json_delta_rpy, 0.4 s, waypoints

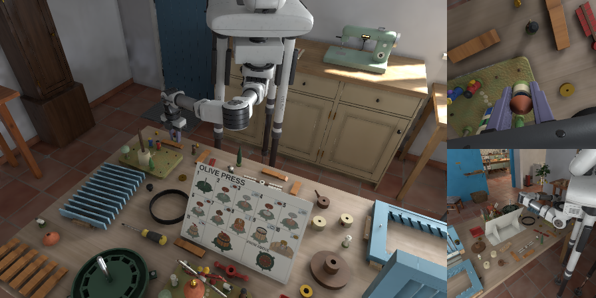R 330 -369 134, -1 0 -100, 56 83 0, 25. Base. Camera 1404 -186 972, -76 3 -64, 2 100 2

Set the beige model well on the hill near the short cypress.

{"arm": {"position": {"x": -0.3, "y": -0.1, "z": 0.1}, "rotation": {"roll": 0.0, "pitch": -0.1, "yaw": 0.0}, "grip": 0.20}, "base": {"forward": -8.8, "left": 1.1, "turn_left": 6.0}}
